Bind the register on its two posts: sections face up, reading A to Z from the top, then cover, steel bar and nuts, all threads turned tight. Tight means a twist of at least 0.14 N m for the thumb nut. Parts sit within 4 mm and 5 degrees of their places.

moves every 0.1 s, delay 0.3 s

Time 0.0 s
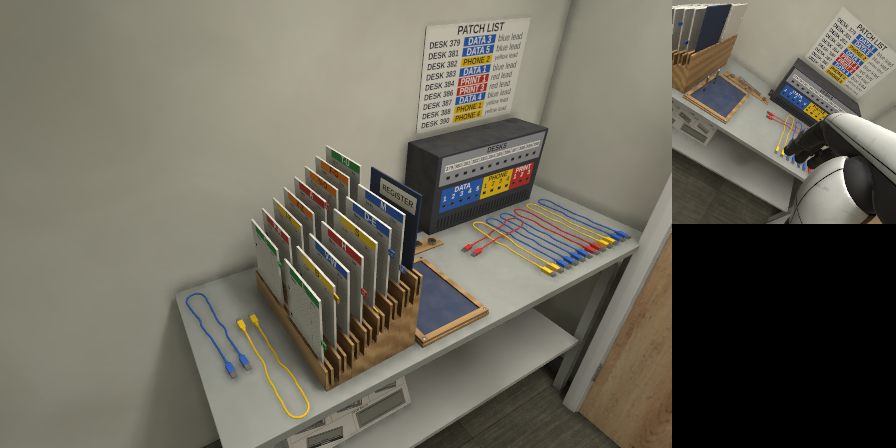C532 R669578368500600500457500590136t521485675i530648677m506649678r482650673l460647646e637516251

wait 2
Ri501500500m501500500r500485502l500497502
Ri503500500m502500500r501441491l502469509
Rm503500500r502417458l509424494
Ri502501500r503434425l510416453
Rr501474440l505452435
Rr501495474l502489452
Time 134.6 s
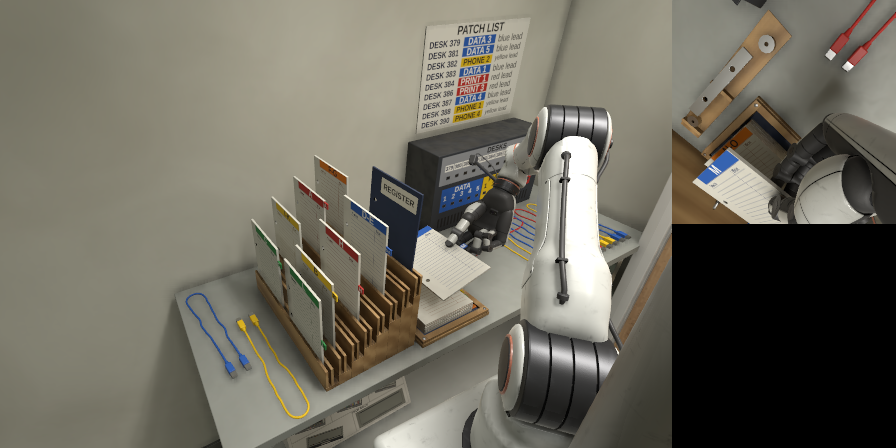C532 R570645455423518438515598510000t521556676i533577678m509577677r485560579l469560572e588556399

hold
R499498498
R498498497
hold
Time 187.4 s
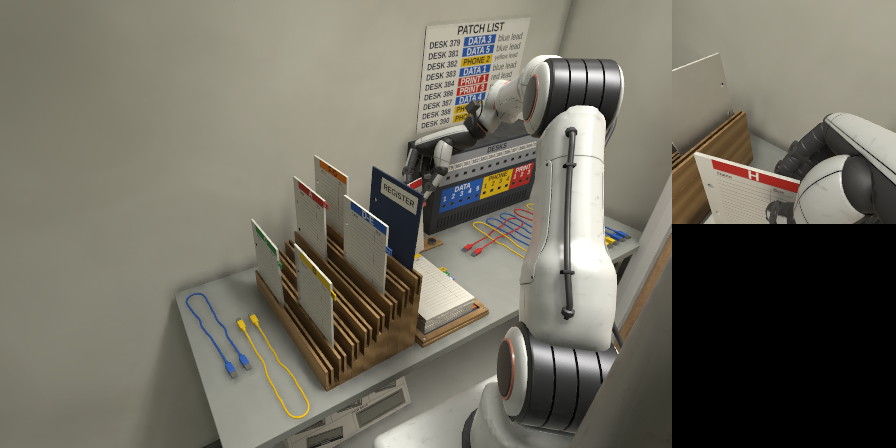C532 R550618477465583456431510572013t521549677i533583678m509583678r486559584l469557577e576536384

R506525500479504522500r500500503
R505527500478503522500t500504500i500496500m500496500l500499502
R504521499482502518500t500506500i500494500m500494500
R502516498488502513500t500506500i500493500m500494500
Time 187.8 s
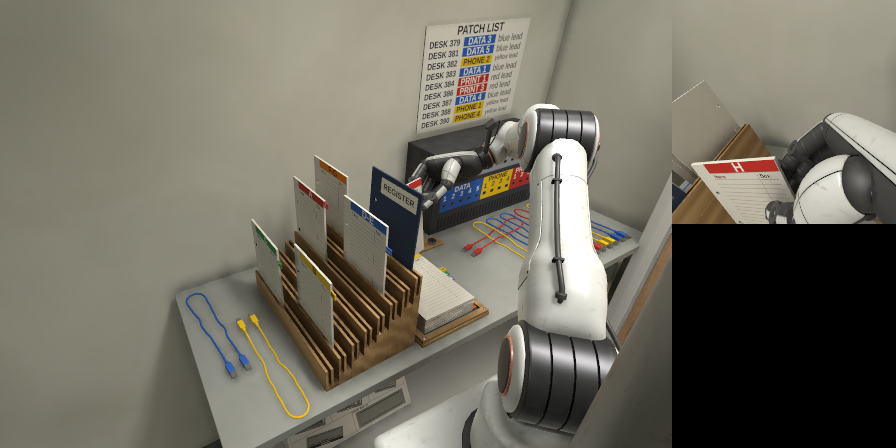C532 R551626477441549436431511572012t522549677i534583678m509583678r486557592l470556583e585557401

R501507498494502507500t500505500i500493500m500494500
Rt500506498i499496498m500497498l501501499
R499498499499500500500t501517493i498493496m499493495r500501497l501501497
Rt503528488i497489494m499489493r500500496l501501496
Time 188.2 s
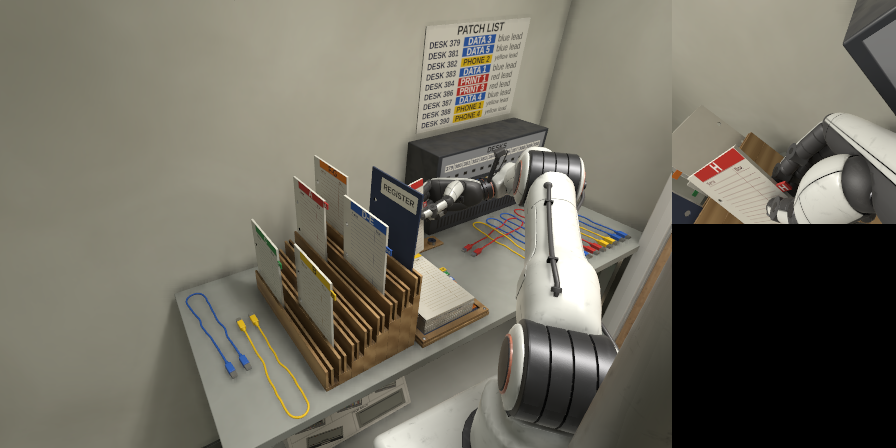C532 R553633477431519430431512571003t522554677i534578679m509578679r486557593l469555585e591578409

R502495498498500498500t503528488i497487494m499488493r500500496l501501496
R506492496495502495500t503527489i496486495m499487494r500500496l501501496
R511493493489504490500r500500496l501501497
R514497489483505485500r500501496l500501497
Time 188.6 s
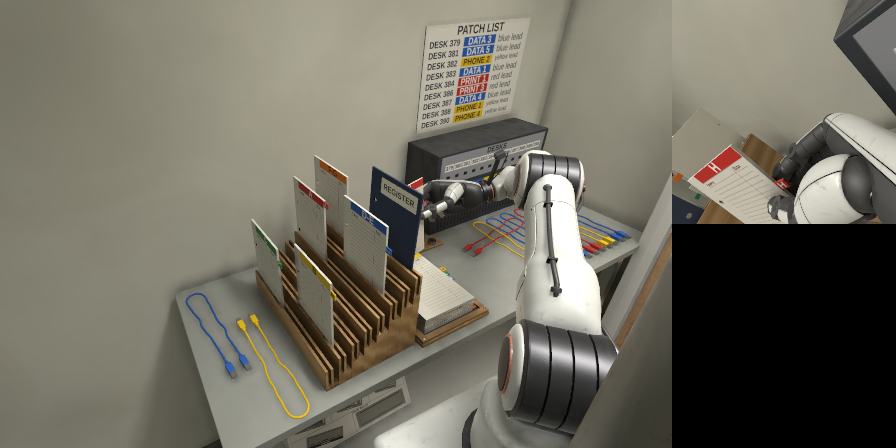C532 R553633477431517430431513571000t522556676i534577678m509577677r486557590l470556581e591580409

R515502486480506482500i497486494r500501496l500500497
R514505485479506481500m498488494r499501496l500501497
R512507484479506481500
R510509483479506480500r499501497l500501497
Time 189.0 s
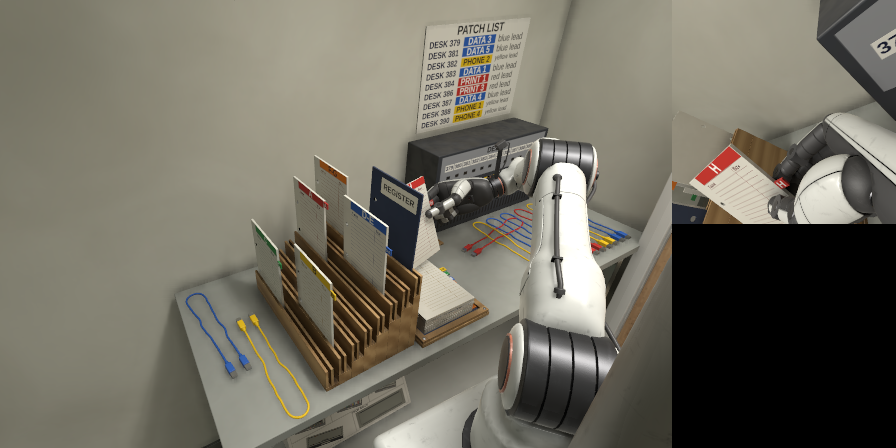C532 R558631474429515431440539570000t521556676i533577678m510576677r486558585l470558577e593572406

R509510482479506480500
R508511482479505481500r500502498l500501498
R508512482479505481500
R508512482479505481500
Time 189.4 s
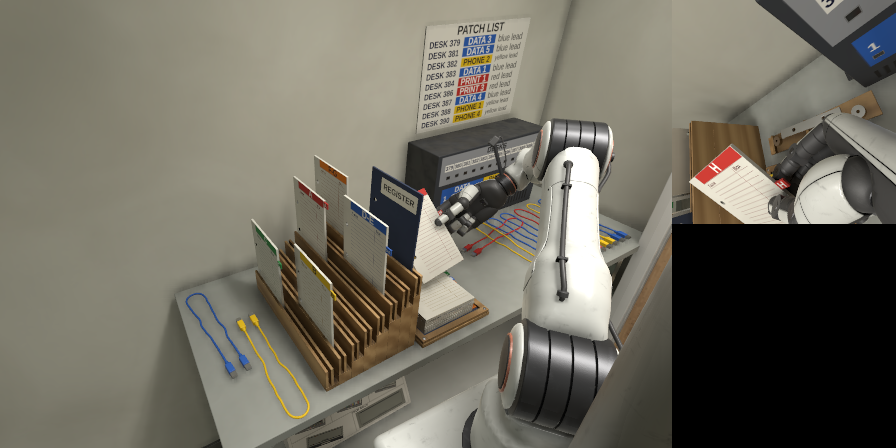C532 R563636467426515434465574557000t521556676i533577678m509576677r486559581l469559573e592562401

R507511482479505481500
R507512483479505481500
R506509486483504485500
R504506489487502489500
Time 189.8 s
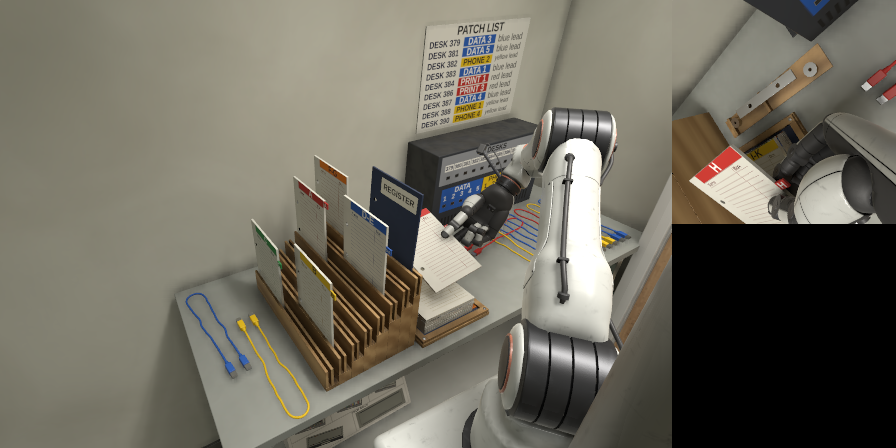C532 R567641460424516437494595531000t521556676i533577678m509576677r486560580l469560572e590557399

R501503494493500494500
hold
hold
hold
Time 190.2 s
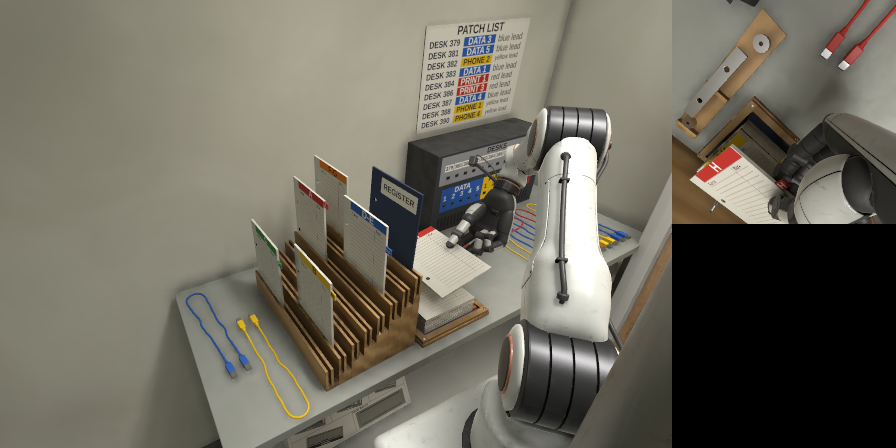C532 R570645455423518438516598508000t521556676i533577678m509576677r486560580l469560572e588556399

hold
hold
R498498497
hold
hold
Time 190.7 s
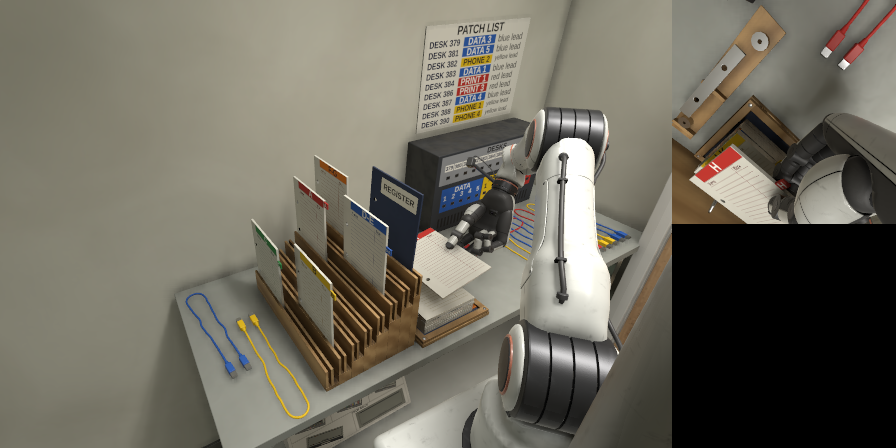C532 R570645455424518438517598508000t521556676i533577678m509576677r486560580l469560572e588556400

hold
R496492496500500503500
R492488493500501505500
R486494490498501507500
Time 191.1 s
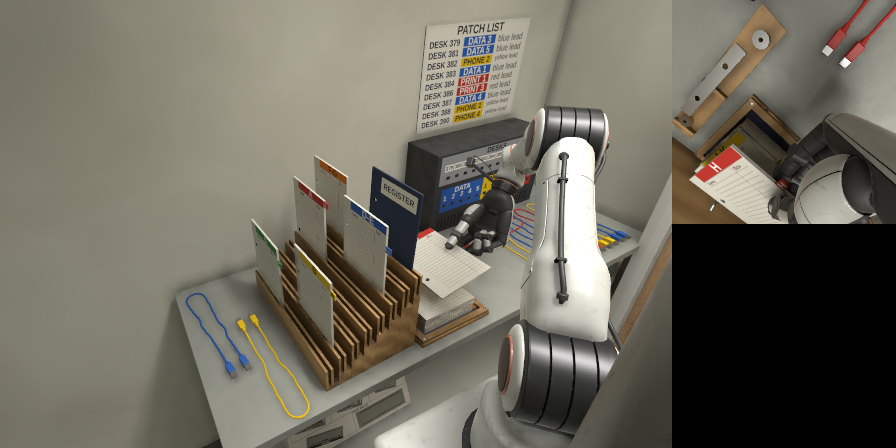C532 R570645455424518438517598508000t521556676i533577678m509576677r486560580l469560572e587556399

R482504488497500508500
R484511491497500506500
R491512494498500504500
R496511497
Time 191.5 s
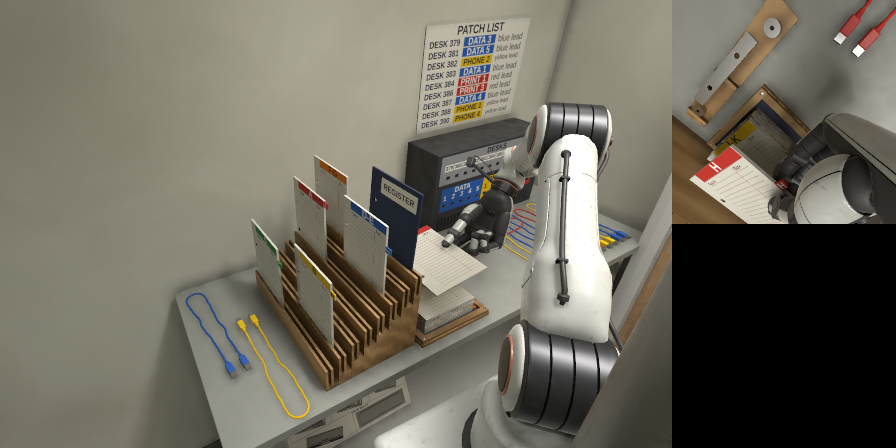C532 R565643452422511438509599506000t521556676i533577678m509576677r486560580l469560572e587554398

R499510498500500499500
R500507499502500497500
R500504499503500496500
R499503499502500497500
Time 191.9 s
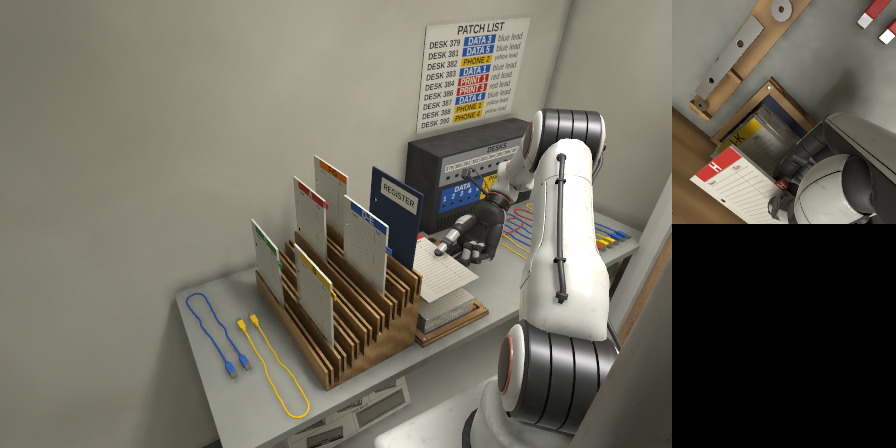C532 R562648450422505438504600504000t521556676i533577678m509576677r486560580l469560572e587557400

hold
hold
hold
R499501498501500497500
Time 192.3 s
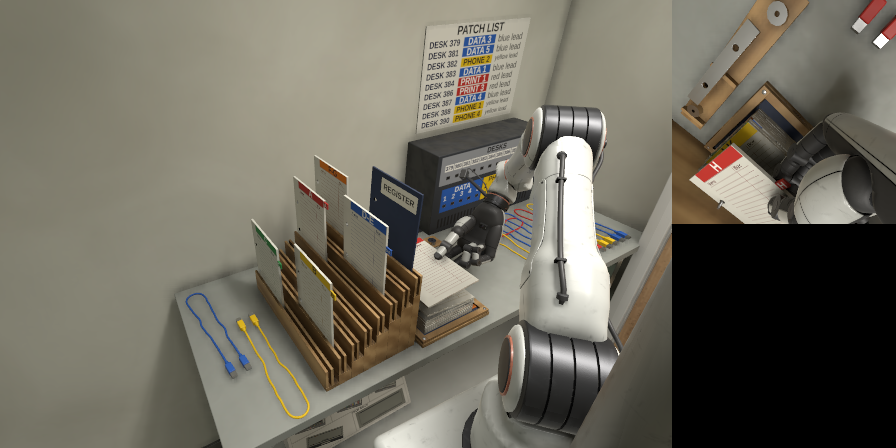C532 R562650450422511438509599507000t521556676i533576678m509576677r486560580l469560572e586556399

R498501497503500494500
R497501497504500492500
R497501498504500492500t502521492i498490496m499492496
Rt501507498i499496499m500497499
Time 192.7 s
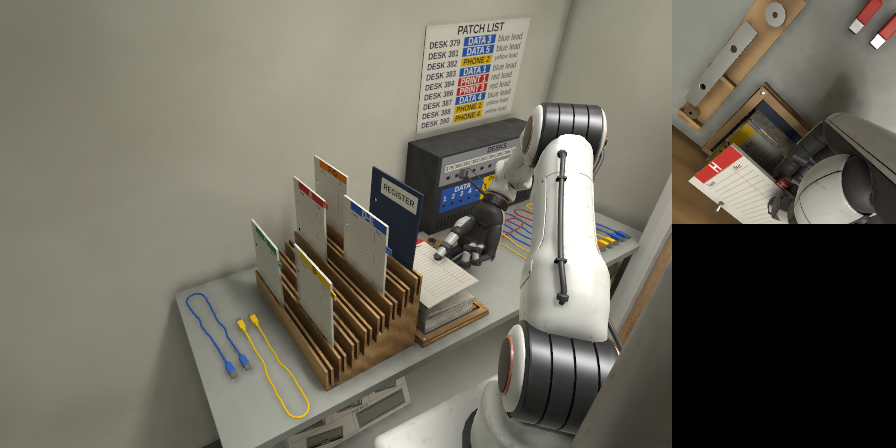C532 R562650450423515438513599508000t521556676i533576678m509576677r486560580l469560572e586554399

R497500498501499499500t500499500i500501500m500499500
Rt500498500m500500499
Rt500498500i500501500m500501500
Rt500498500i500502500m500503500
